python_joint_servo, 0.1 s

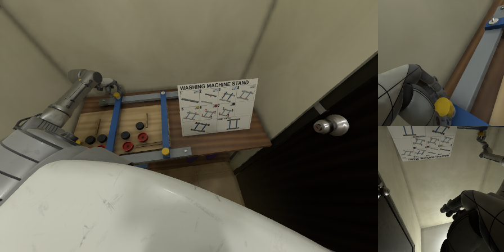R joints -58 13 -18 94 -10 101 -120, 79 -290 192, 44 -35 82, 51 85 9, 104, tips 9 -10 133, 25 112 135, 7 113 135, -11 113 131. L joints 2 58 4 77 67 -53 -17, 522 709 83, -1 2 -100, -100 3 1, 28, tips 15 -28 134, 26 -72 136, 7 -72 135, -11 -45 62. Torso joints 855. Base. Camera 113 29 719, 49 20 -85, 38 -93 0
right.servo_j([-1.019, 0.221, -0.323, 1.633, -0.178, 1.758, -2.098])
right.gripper.move(0.104)
right.move_thumb(0.009, -0.010, 0.133)
right.move_index(0.025, 0.112, 0.135)
right.move_middle(0.007, 0.113, 0.135)
right.move_ring(-0.011, 0.113, 0.131)
left.servo_j([0.043, 1.018, 0.061, 1.349, 1.161, -0.931, -0.292])
left.gripper.move(0.028)
left.move_thumb(0.015, -0.028, 0.134)
left.move_index(0.026, -0.072, 0.136)
left.move_middle(0.007, -0.072, 0.135)
left.move_ring(-0.011, -0.045, 0.062)
torso.move(0.855)
base.move(0.000, 0.000, 0.000)

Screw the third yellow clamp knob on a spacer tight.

right.servo_j([-1.020, 0.220, -0.323, 1.635, -0.178, 1.757, -2.097])
left.servo_j([0.215, 1.064, 0.020, 1.062, 1.544, -1.154, -1.007])
left.gripper.move(0.013)
left.move_thumb(0.016, -0.045, 0.129)
left.move_index(0.024, -0.061, 0.133)
left.move_middle(0.007, -0.064, 0.132)
left.move_ring(-0.011, -0.045, 0.061)
